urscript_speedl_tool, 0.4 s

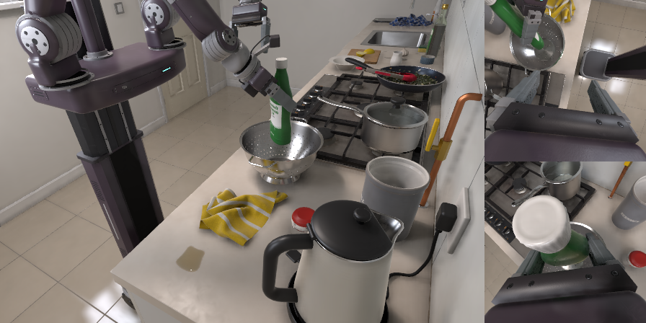R 93 309 746, 68 71 19, 28 -1 -96, 77. L 7 221 931, -8 91 -41, -88 13 46, 94. Camera 553, -3 56 83, 100 6 0

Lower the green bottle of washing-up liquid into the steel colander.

speedl(in_tool([-0.137, -0.010, 0.151, 0.02, -0.01, -0.02]), a=5) # right
rq_move(73) # right
speedl(in_tool([0.000, -0.001, 0.000, 0.00, 0.00, 0.00]), a=5) # left
rq_move(0) # left
